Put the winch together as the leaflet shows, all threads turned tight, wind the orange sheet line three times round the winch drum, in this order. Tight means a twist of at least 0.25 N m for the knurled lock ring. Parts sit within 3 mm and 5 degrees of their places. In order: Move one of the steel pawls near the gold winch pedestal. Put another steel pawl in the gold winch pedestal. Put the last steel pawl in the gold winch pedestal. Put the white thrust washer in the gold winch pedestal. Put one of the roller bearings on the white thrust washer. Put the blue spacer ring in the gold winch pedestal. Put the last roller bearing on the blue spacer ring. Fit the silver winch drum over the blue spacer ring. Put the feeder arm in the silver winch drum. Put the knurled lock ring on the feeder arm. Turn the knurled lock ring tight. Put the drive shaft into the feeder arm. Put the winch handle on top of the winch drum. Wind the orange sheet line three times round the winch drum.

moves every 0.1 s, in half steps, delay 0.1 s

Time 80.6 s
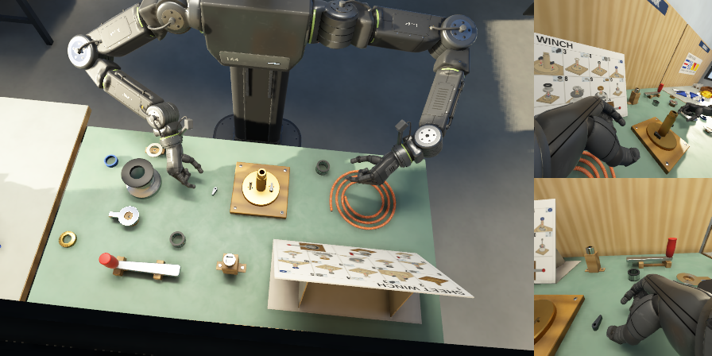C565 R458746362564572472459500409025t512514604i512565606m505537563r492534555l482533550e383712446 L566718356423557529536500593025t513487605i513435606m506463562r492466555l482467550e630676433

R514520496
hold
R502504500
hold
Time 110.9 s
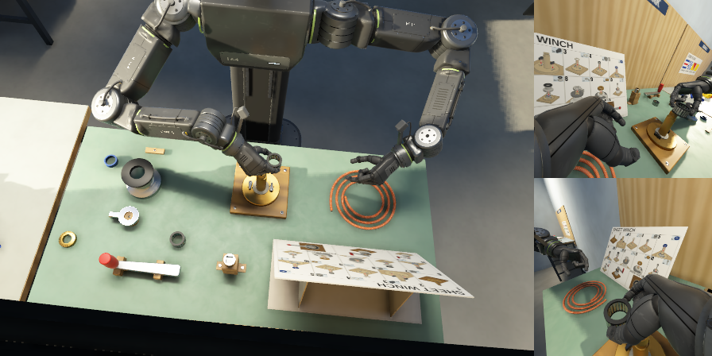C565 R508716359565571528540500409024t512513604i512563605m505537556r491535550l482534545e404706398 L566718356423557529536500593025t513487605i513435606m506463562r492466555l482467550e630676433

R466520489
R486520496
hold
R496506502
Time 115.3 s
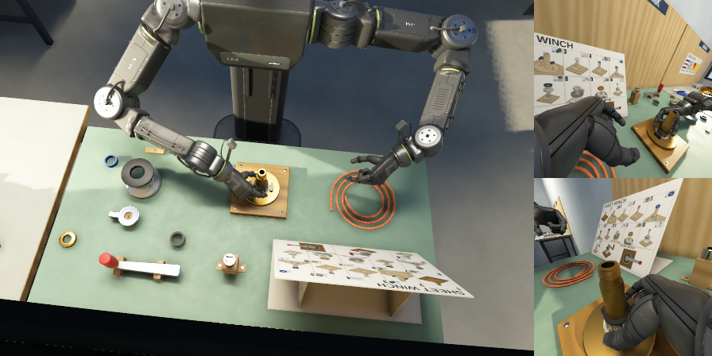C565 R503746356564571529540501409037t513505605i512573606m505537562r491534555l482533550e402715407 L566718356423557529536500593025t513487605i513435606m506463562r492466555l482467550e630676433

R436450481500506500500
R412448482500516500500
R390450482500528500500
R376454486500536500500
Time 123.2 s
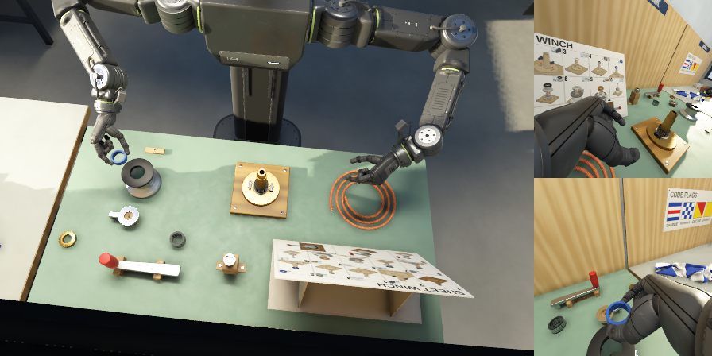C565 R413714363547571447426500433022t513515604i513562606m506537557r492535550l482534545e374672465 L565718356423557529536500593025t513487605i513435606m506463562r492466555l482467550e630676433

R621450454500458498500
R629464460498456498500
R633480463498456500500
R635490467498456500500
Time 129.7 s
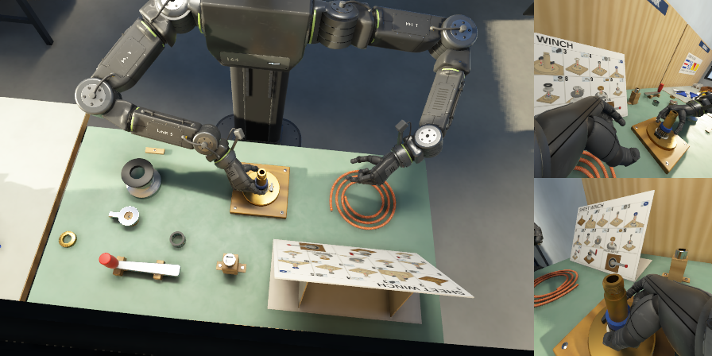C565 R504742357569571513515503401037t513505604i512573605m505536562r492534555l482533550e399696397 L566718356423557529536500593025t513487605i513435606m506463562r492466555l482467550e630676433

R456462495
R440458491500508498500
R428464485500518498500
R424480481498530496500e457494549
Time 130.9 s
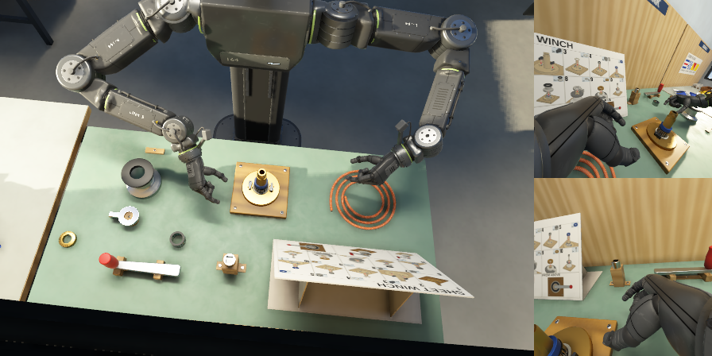C565 R473736347571566475466501406037t513505604i512573605m505536562r492534556l482533550e384697417 L566718356423557529536500593025t513487605i513435606m506463562r492466555l482467550e630676433

R432508475494548494500e496514518
R432508475494548494500
R432510477494548496500
R432510477494548496500
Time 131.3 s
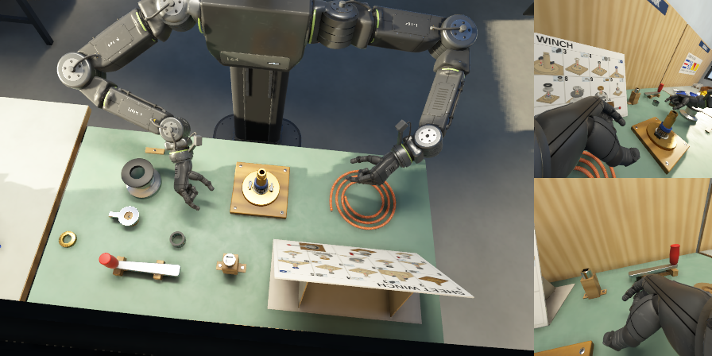C565 R461738342563563455442500418037t513505604i512573605m505536562r492534556l482533550e384699420 L566718356423557529536500593025t513487605i513435606m506463562r492466555l482467550e630676433

R434510477494548496500
R434510475494548496500
R434510475494548496500
R437514471494548496500
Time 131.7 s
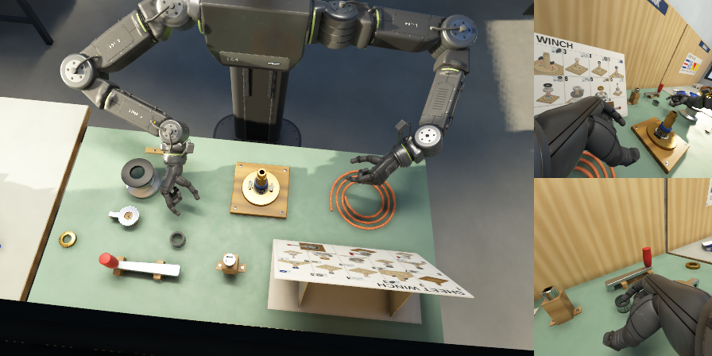C565 R450739338550560438423500437037t513505604i512573605m505536562r492534556l482533550e385703421 L566718356423557529536500593025t513487605i513435606m506463562r492466555l482467550e630676433

R445526465494544496500e528542489
R461532463496536498500e534554491
R479536468498524500500e536558497
R494530476e532548499
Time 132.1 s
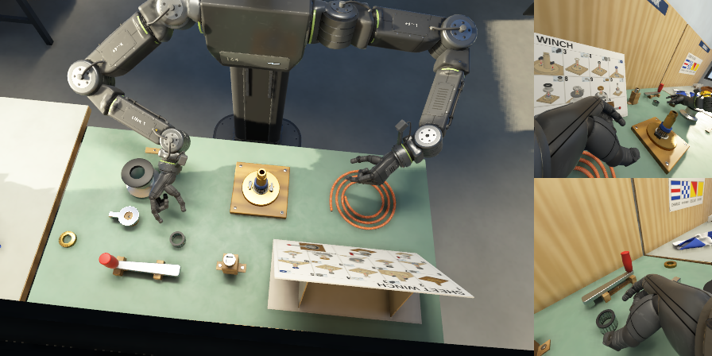C565 R441743331536557426410500456037t513505604i512573605m505536562r492534556l482533550e389710420 L566718356423557529536500593025t513487605i513435606m506463562r492466555l482467550e630676433

R500522486e524536504
R502514492e516524504
hold
hold
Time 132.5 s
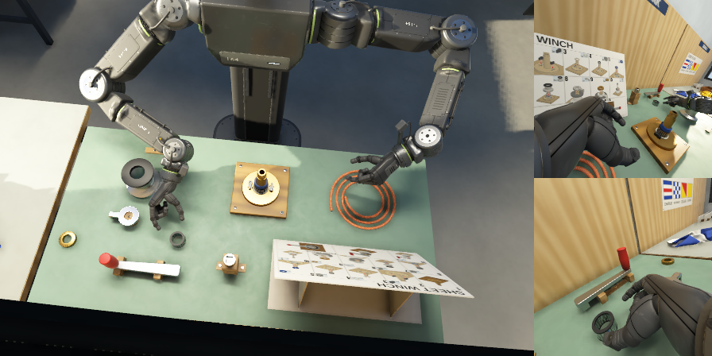C565 R441747329533557425409500459037t513505604i512573605m505536562r492534556l482533550e392714420 L566718356423557529536500593025t513487605i513435606m506463562r492466555l482467550e630676433

hold
hold
R504506494
R508514488e518520496
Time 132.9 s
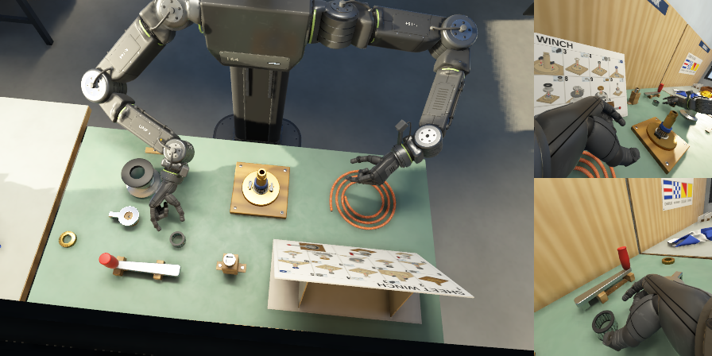C565 R441747328533557425409499459037t513505604i512573605m505536562r492534556l482533550e393715420 L566718356423557529536500593025t513487605i513435606m506463562r492466555l482467550e630676433

R512526476500500498500e530534493
R515532470e538542495
R515534468e542544495
R513530472
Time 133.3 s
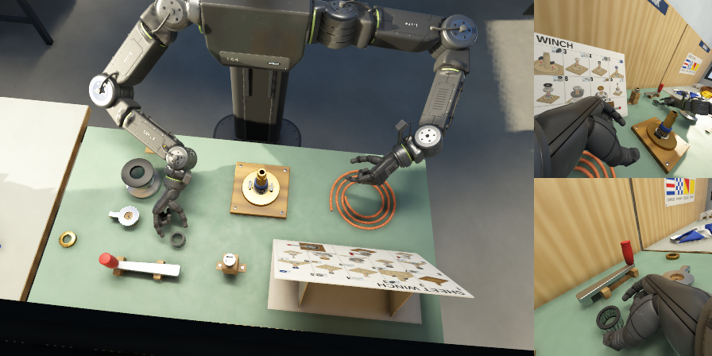C565 R443752323533557425409500459037t513505604i512573605m505536562r492534556l482533550e398721419 L566718356423557529536500593025t513487605i513435606m506463562r492466555l482467550e630676433

R510524478
R508516484
R504510492
hold
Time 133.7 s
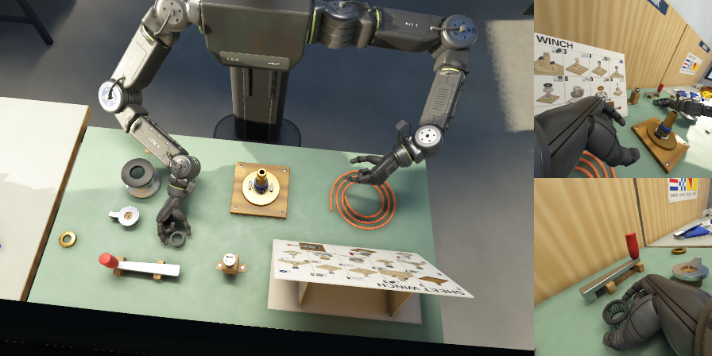C565 R445755320533557425409500459037t513505604i512573605m505536562r492534556l482533550e402724418 L566718356423557529536500593025t513487605i513435606m506463562r492466555l482467550e630676433

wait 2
Rt500503500i501498500
Rt500508500i501493500
Rt500512500i501489500
Rt500511500i500488500
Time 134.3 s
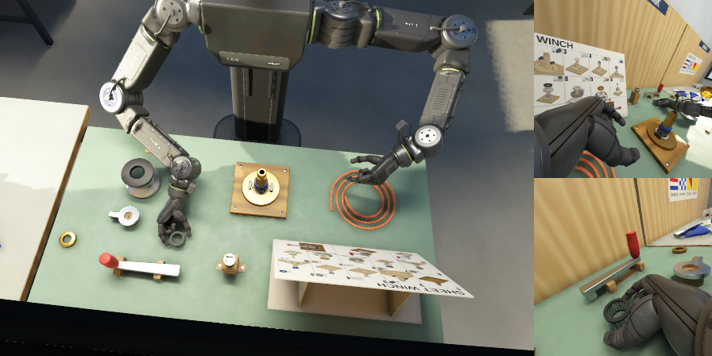C565 R445756320533557425409500459030t513510605i513569606m505536562r492534556l482533550e402724418 L566718356423557529536500593025t513487605i513435606m506463562r492466555l482467550e630676433

Rt500510500i500489500
Rt500500499i500497500
Rt500503499i501494499m500500498r500500498l500500498
Rt500504499m500500497
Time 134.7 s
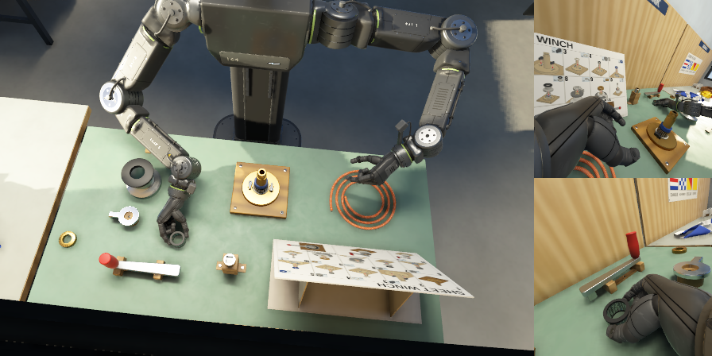C565 R445756320533557425409500459024t513513605i513564606m506536562r492534556l482533550e402724418 L566718356423557529536500593025t513487605i513435606m506463562r492466555l482467550e630676433

Rt500509499i500492498r500500497l500500498
Rm500500497l500500498
Rm500500497r500500498
Rt501508499r500500498l500500498
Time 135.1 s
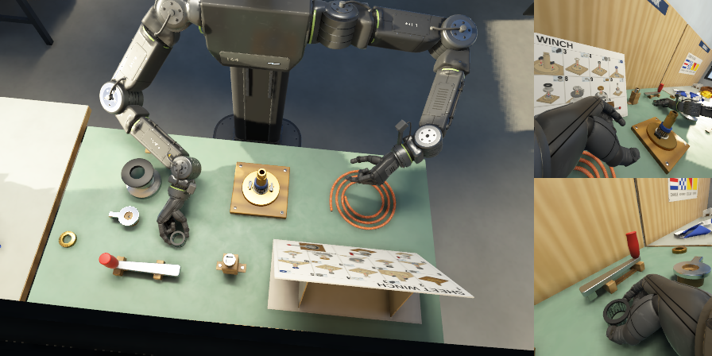C565 R445756320533557425409500459024t512513604i512563605m506537558r492534553l482533547e402724418 L566718356423557529536500593025t513487605i513435606m506463562r492466555l482467550e630676433

hold
hold
R498496500m500501499r500501499l500501499
R498488500
R500474502
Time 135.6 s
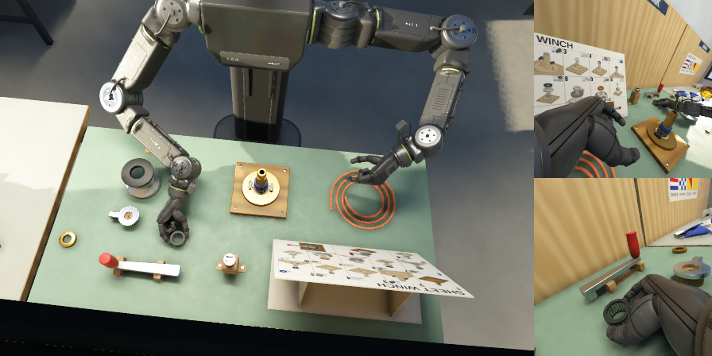C565 R445756320533557425409500459024t513514604i512563605m506537556r492534551l482534546e402724418 L566718356423557529536500593025t513487605i513435606m506463562r492466555l482467550e630676433

R508450508500494500500
R518426516500486500500
R534404525498476500500e468464497
R549394535498466500500e462456497
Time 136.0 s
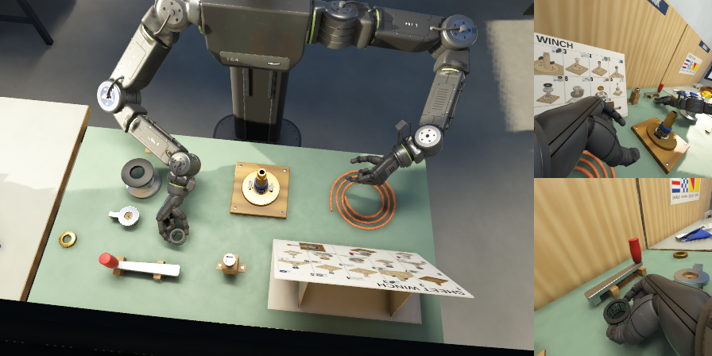C565 R447747321536557427410500456024t513514604i512563605m506538556r492535550l482534545e399721417 L566718356423557529536500593025t513487605i513435606m506463562r492466555l482467550e630676433

R561394541500458500500t500507499i502492499r499501499e462452495
R567398545500454500500e466454495
R569412547500452500500e472458495
R569426549500452500500e476462496
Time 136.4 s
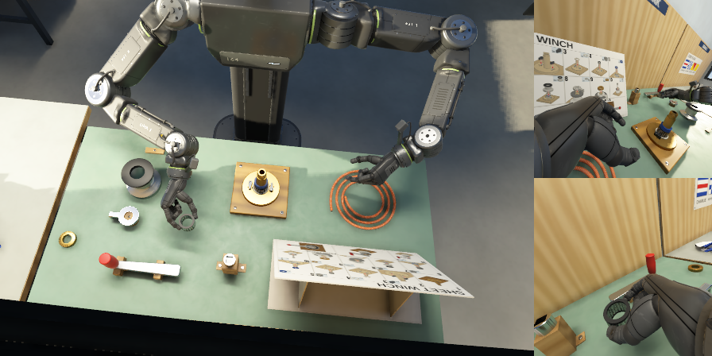C565 R457730327552557436422500437024t512513604i513563605m506538556r491535550l482534545e393713416 L566718356423557529536500593025t513487605i513435606m506463562r492466555l482467550e630676433

R571444549500450500500e480468496
R571456549500450498500e484470494
R573468547500450498500
R573474547500450498500
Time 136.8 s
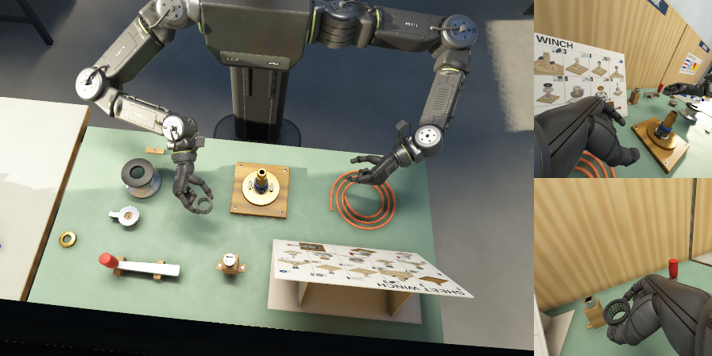C565 R469721336567557453442500418024t512513604i513563605m506538556r491535549l482534545e391709416 L566718356423557529536500593025t513487605i513435606m506463562r492466555l482467550e630676433

R573478547498450500500
R575482549500448500500
R575482547500450500500
R575484547500450500500
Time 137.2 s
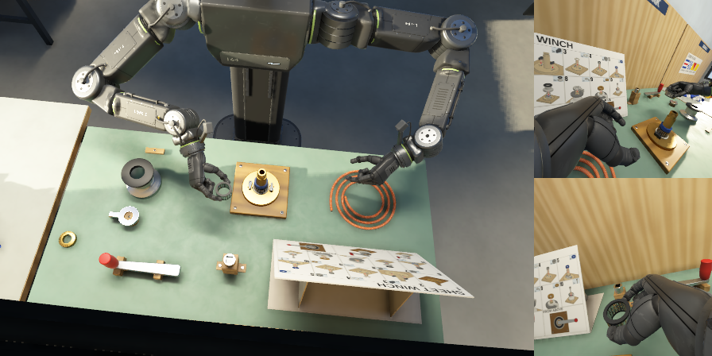C565 R482718343577557473467500406024t512513604i513563605m506538556r491535549l482534545e391706413 L566718356423557529536500593025t513487605i513435606m506463562r492466555l482467550e630676433

R575486547500450498500e509478470
R575488547500450498500e511474466
R575490547500450498500
R571496545500452500500
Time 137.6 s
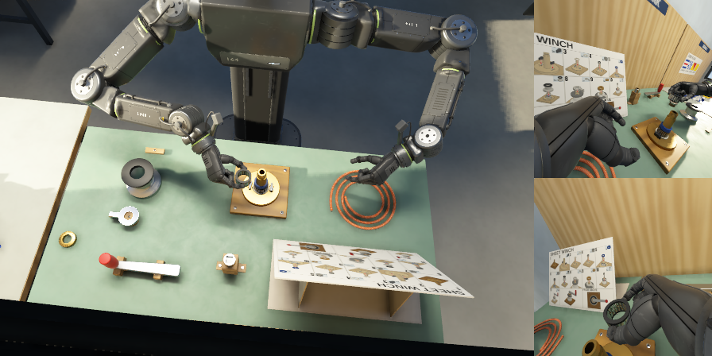C565 R495716352582557495494500400024t512513604i513563605m506538556r491535549l482534545e393703408 L566718356423557529536500593025t513487605i513435606m506463562r492466555l482467550e630676433

R553510535500462500500
R534522523500476500500
R516524512500488500500t502508499i500493499
R506518508
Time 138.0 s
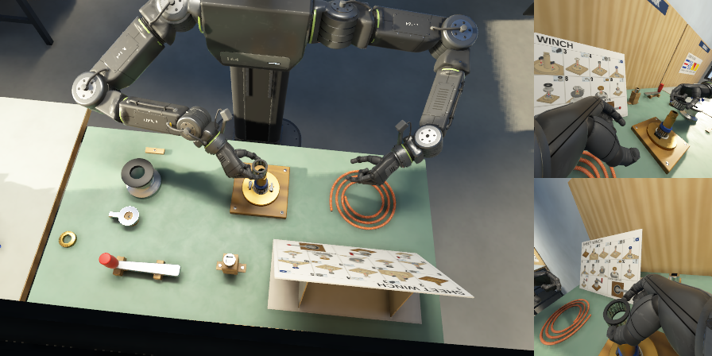C565 R503718357581557511514500401024t512513604i513563605m506538556r491535549l482534545e395702404 L566718356423557529536500593025t513487605i513435606m506463562r492466555l482467550e630676433

R502510504
hold
hold
hold
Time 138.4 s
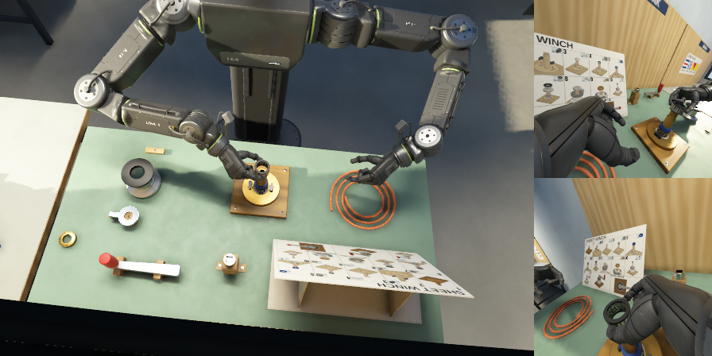C565 R504720357581557512515500401024t513514604i512563605m506538556r491535549l482534545e396703404 L566718356423557529536500593025t513487605i513435606m506463562r492466555l482467550e630676433

R498504502
R498510502
R498516502
R498518502
R498522502
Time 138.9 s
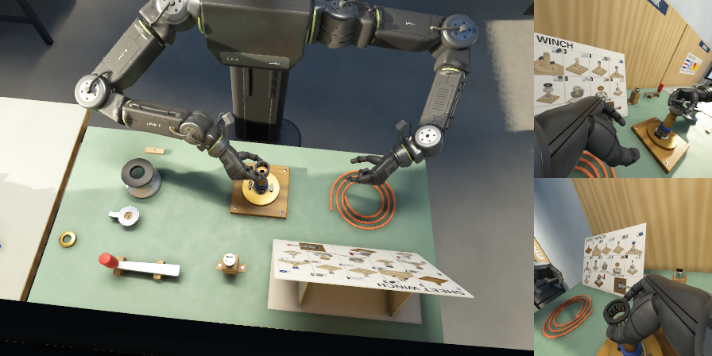C565 R504722357581557512515500401024t513514604i512563605m506538556r491535549l482534545e396704405 L566718356423557529536500593025t513487605i513435606m506463562r492466555l482467550e630676433

R498528502
R500540502
R500550502
R498556502
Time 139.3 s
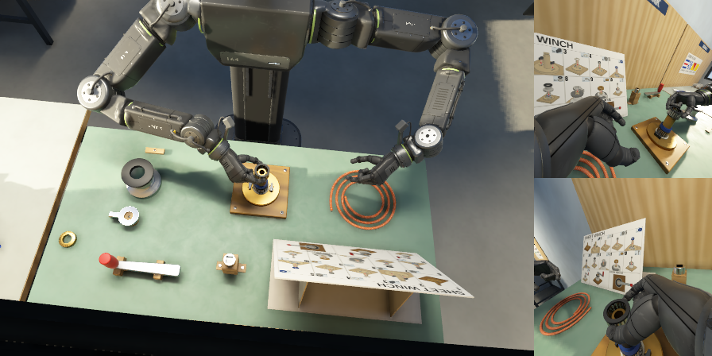C565 R504727357581557512515500401024t513514604i512563605m506538556r491535549l482534545e397707407 L566718356423557529536500593025t513487605i513435606m506463562r492466555l482467550e630676433

R498556502
R498546502t500507499i501492499
R498534502
R498518502
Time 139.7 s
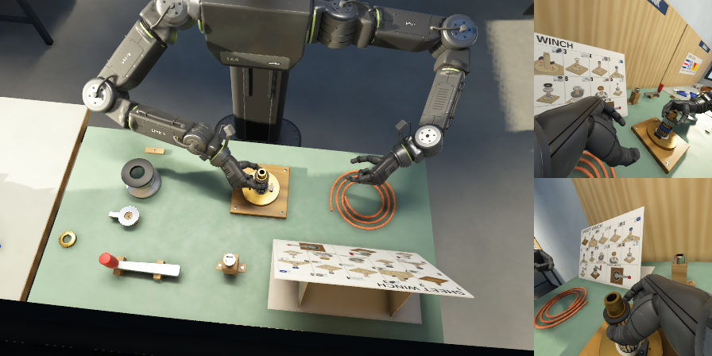C565 R504736357581557512515500401024t513514604i512563605m506538556r491535549l482534545e398711409 L566718356423557529536500593025t513487605i513435606m506463562r492466555l482467550e630676433

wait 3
Rt500504500i500496500
Rt499500500i499500500
Rt500499500i500501500
Rt500498500i500502500
Rt500498500
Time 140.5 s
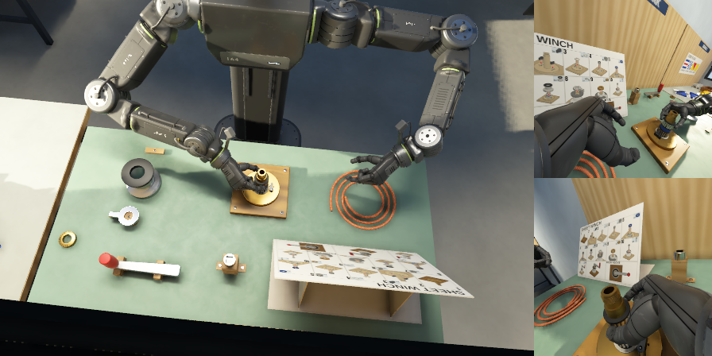C565 R504737357581557512515500401027t512511604i512565606m506538556r491535549l482534545e398712409 L566718356423557529536500593025t513487605i513435606m506463562r492466555l482467550e630676433

R500500502t500497500i500503500
Rt500492500i500509500m500499502r500500502l500500501
Rt500487500i500514500m500499504l501499502
Rt500490500m500500505r500501503l501499503
Rm500500504r500500502l500499503
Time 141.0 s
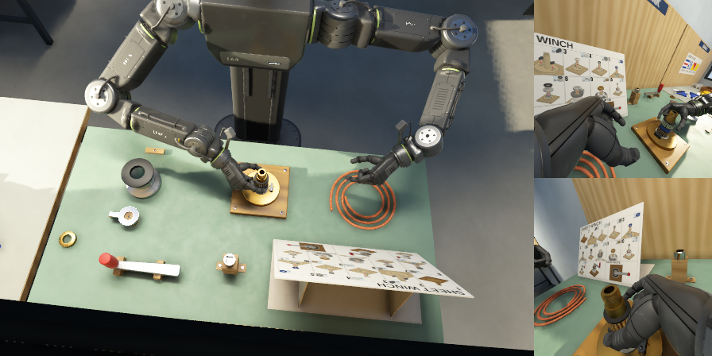C565 R504737357581557512515500401044t512500604i512578606m506537559r491535552l482533547e398712409 L566718356423557529536500593025t513487605i513435606m506463562r492466555l482467550e630676433

Rl500499502
Rm500500502r500500501
Rr500500501l500500501
hold
Re502508504
Rr500499501e510534520
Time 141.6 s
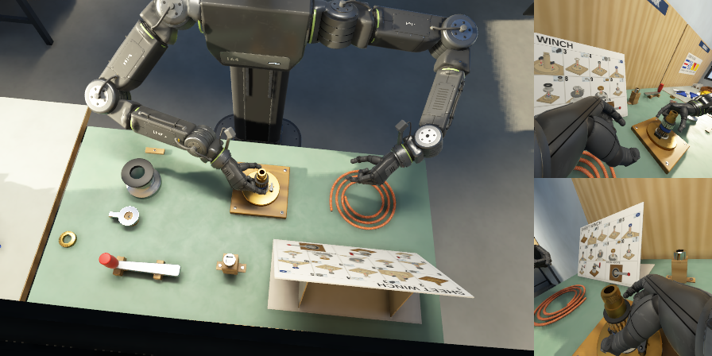C565 R504737357581557512515500401047t512499604i512580606m505537562r491535554l482533550e398712409 L566718356423557529536500593025t513487605i513435606m506463562r492466555l482467550e630676433

Re525564540
Re539584553
Rr500499501e553594563
Re567596567
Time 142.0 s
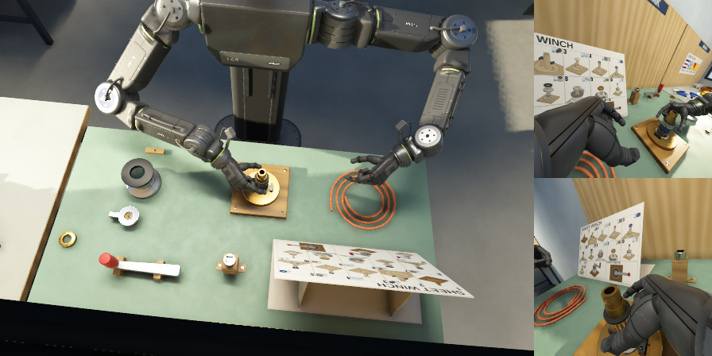C565 R504737357581558512515500401047t512499604i512580606m505537563r491534555l482533550e403724416 L566718356423557529536500593025t513487605i513435606m506463562r492466555l482467550e630676433

Re583596570
R498500502500500500500e599592572
R496498502e605580566
R488492500e575552547
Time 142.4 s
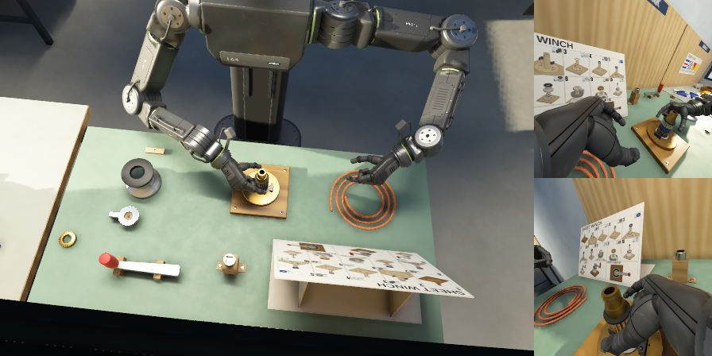C565 R504737357581557513516500401047t512499604i512580606m505537563r491534555l482533550e417738427 L566718356423557529536500593025t513487605i513435606m506463562r492466555l482467550e630676433

R476482500e532522521
R462468497
R446456493500502498500
R426450487500508496500
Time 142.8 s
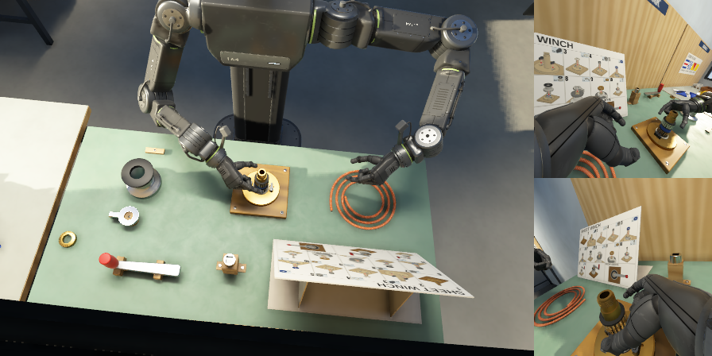C565 R499733357581557512515500401047t512499604i512580606m505537563r491534555l482533550e420740430 L566718356423557529536500593025t513487605i513435606m506463562r492466555l482467550e630676433

R408448484500516494500
R392450478500524494500
R382454476500530492500
R374458478500534490500
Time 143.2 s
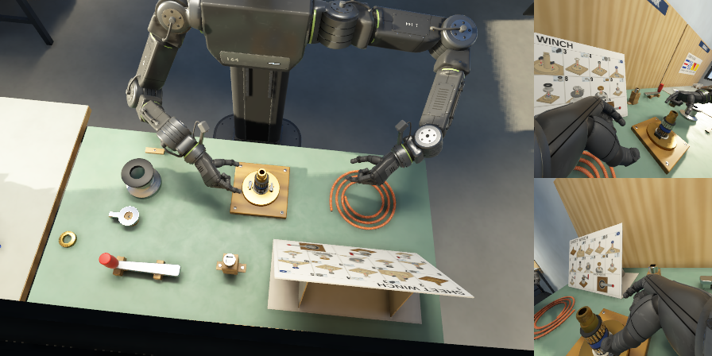C565 R483725353584555503504500400047t512499604i512580606m505537563r491534555l482533550e411737432 L566718356423557529536500593025t513487605i513435606m506463562r492466555l482467550e630676433

R372464486498538488500
R368470498498540488500
R366478511498542488500
R366484523496542488500e478490596
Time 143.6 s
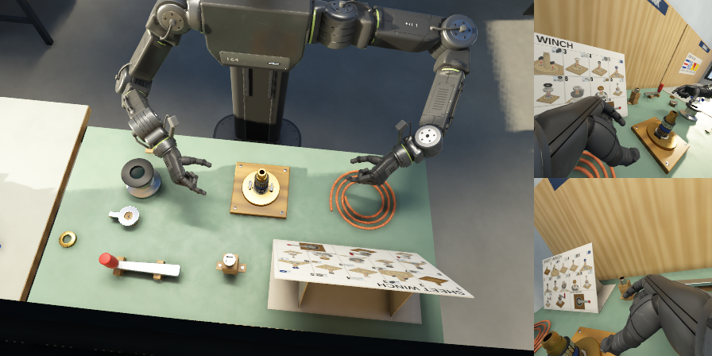C565 R462719351586549484482499402047t512499604i512580606m505537563r491534555l482533550e403734443 L566718356423557529536500593025t513487605i513435606m506463562r492466555l482467550e630676433

R367492531496544488500
R369498538496544488500
R371504546496544488500
R375514554494544488500
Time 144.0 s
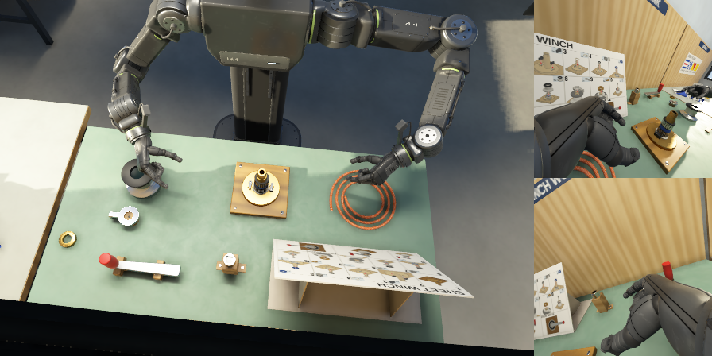C565 R440718355582543462459499409047t512499604i512580606m505537563r491534555l482533550e402732461 L566718356423557529536500593025t513487605i513435606m506463562r492466555l482467550e630676433

R379524560494544488500
R385536568494544488500
R393548574494542490500
R403562580494538492500
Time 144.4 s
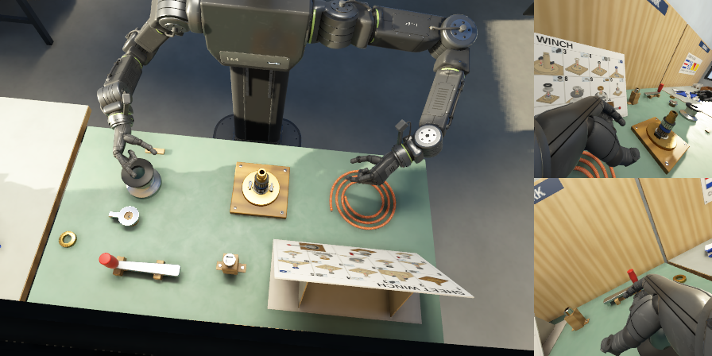C565 R421722365573535442438500421047t512499604i512580606m505537563r491534555l482533550e410732480 L566718356423557529536500593025t513487605i513435606m506463562r492466555l482467550e630676433

R414572584494536492500
R424580585494534492500
R432586581494532494500e573482575
R447590565496530494500e579500547
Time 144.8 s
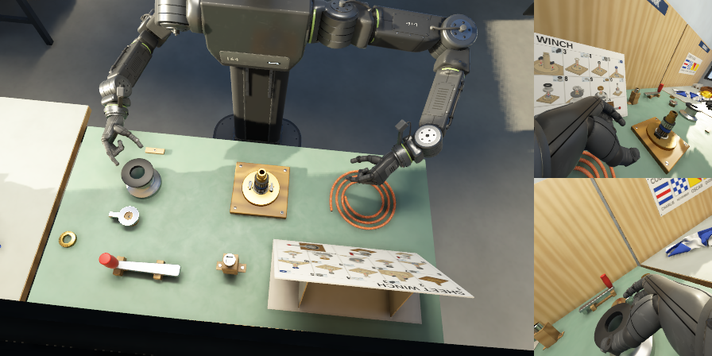C565 R407734378562530428424500434047t512499604i512580606m505537563r491534555l482533550e421728495 L566718356423557529536500593025t513487605i513435606m506463562r492466555l482467550e630676433

R467586543496526496500e572516519
R490564512e550522499
R506540492e526520488
R510518484e510514486
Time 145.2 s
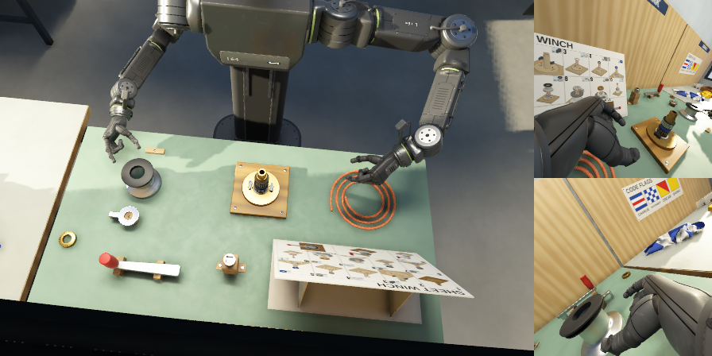C565 R404745381554528421418500443047t512499604i512580606m505537563r491534555l482533550e430731497 L566718356423557529536500593025t513487605i513435606m506463562r492466555l482467550e630676433

R508510486e504508490
hold
hold
hold
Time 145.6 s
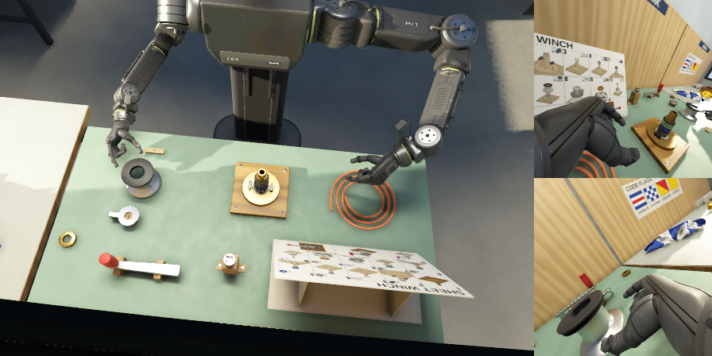C565 R405747380554528421417500443047t512499604i512580606m505537563r491534555l482533550e430732495 L566718356423557529536500593025t513487605i513435606m506463562r492466555l482467550e630676433

hold
hold
hold
R500500500
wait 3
Rt500499500i501501500m500500501
Rt500497500i502504500m499501511r500500503l501500501
Rt500494500i504507500m498510529r499502524l502497512
Rt500493499i504507499m498536539r497526544l499510534
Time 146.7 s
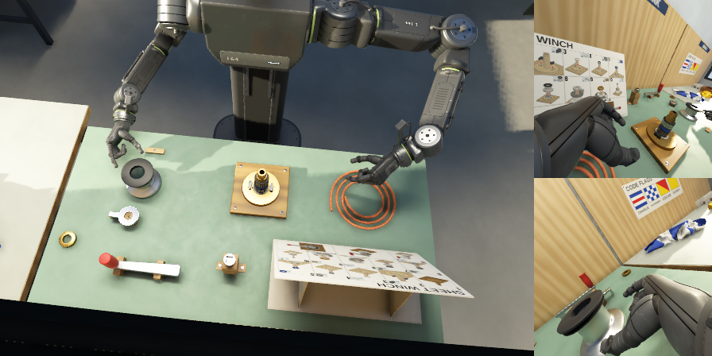C565 R405747379554528421418500443053t512496604i514584605m505537575r491532562l483531553e430732495 L566718356423557529536500593025t513487605i513435606m506463562r492466555l482467550e630676433

Rt500494499i503505499m499545530r498547542l495537539
Ri502503499m500539514r499554522l492554524
Rm500523502r500531504l495543505
Rm500511500r500515498l499521495
